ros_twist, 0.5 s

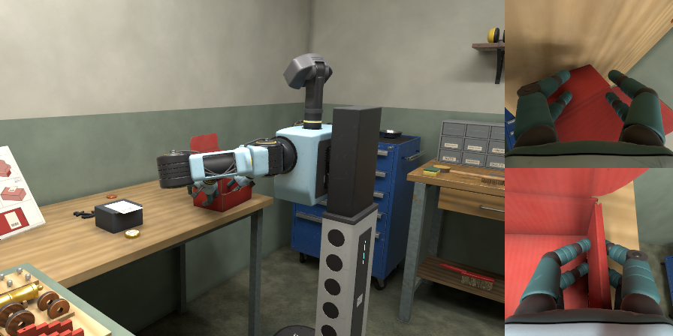R 499 -114 28, 73 -4 -68, 8 -99 15, 2, tips 19 -3 128, 19 16 130, -19 13 129, -19 -6 123. L 452 130 70, 66 -34 -67, 75 33 57, 52, tips 19 34 132, 19 -34 131, -19 -35 131, -19 34 131. Base. Camera -563 1151 508, 58 -78 -22, -80 -60 2

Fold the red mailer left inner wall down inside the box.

right_twist: {linear: {x: 0.000, y: 0.001, z: -0.001}, angular: {x: -0.04, y: -0.01, z: 0.00}}
right_gripper: {position: 0.000}
right_thumb: {thumb_x: 0.000, thumb_y: 0.000, thumb_z: 0.000}
right_index: {index_x: 0.000, index_y: 0.000, index_z: 0.000}
right_middle: {middle_x: 0.000, middle_y: 0.000, middle_z: 0.002}
right_ring: {ring_x: 0.000, ring_y: 0.000, ring_z: 0.000}
left_twist: {linear: {x: 0.010, y: -0.022, z: 0.019}, angular: {x: 0.48, y: -0.31, z: -0.51}}
left_gripper: {position: 0.052}
left_thumb: {thumb_x: 0.000, thumb_y: 0.000, thumb_z: 0.000}
left_index: {index_x: 0.000, index_y: 0.000, index_z: 0.000}
left_middle: {middle_x: 0.000, middle_y: 0.003, middle_z: -0.002}
left_ring: {ring_x: 0.000, ring_y: 0.000, ring_z: 0.000}
cmd_vel: {linear: {x: 0.000, y: 0.000}, angular: {z: 0.000}}
